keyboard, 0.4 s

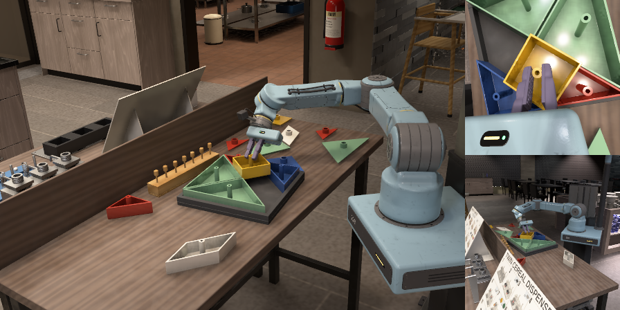R 22 640 1423, -38 67 -64, -85 0 52, 13. Base. Camera 1530, -2 41 91, 100 4 0

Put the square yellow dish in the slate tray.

> f10 x13
